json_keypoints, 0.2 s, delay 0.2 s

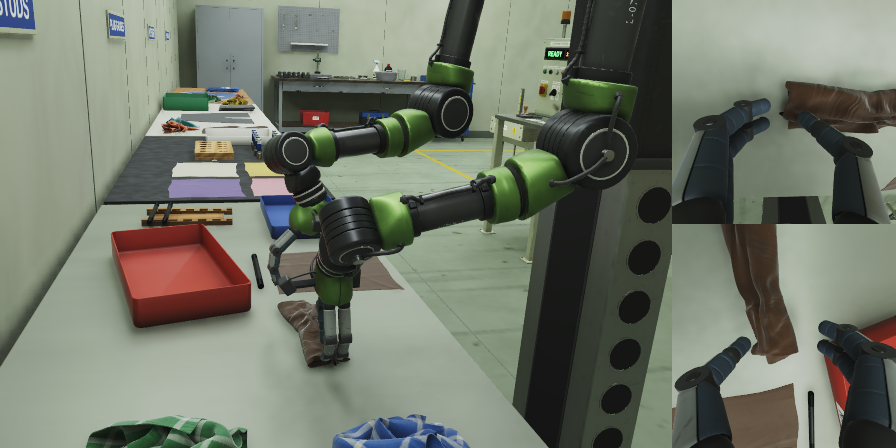R 442 -70 902, 21 17 -96, 98 0 21, 74, tips 0 -46 145, 12 45 147, -12 45 146. L 425 111 864, 0 -8 -100, 4 -100 8, 30, tips 0 24 146, 12 -23 146, -12 -23 147. Base. Camera 609 937 1316, -21 -93 -29, -98 21 4
{"right": {"points": [417.6, -91.1, 1017.9, 396.3, -70.3, 892.4, 488.5, -70.4, 912.2], "thumb": [0.0, -46.2, 145.4], "index": [11.5, 45.4, 146.7], "middle": [-11.5, 45.0, 146.4]}, "left": {"points": [424.9, 121.0, 983.6, 426.0, 86.3, 866.0, 424.1, 136.2, 861.9], "thumb": [0.0, 24.3, 145.8], "index": [11.5, -22.9, 146.5], "middle": [-11.5, -23.1, 146.7]}, "base": [0.0, 0.0, 0.000]}

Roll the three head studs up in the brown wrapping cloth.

{"right": {"points": [417.9, -91.2, 1017.7, 396.1, -70.4, 892.2, 489.1, -70.5, 912.1], "thumb": [0.0, -46.5, 145.4], "index": [11.5, 45.8, 146.7], "middle": [-11.5, 45.8, 146.2]}, "left": {"points": [420.3, 118.2, 965.4, 421.5, 84.7, 847.4, 419.0, 134.7, 843.9], "thumb": [0.0, 24.4, 145.8], "index": [11.5, -23.5, 146.4], "middle": [-11.5, -23.2, 146.7]}, "base": [0.0, 0.2, 0.000]}
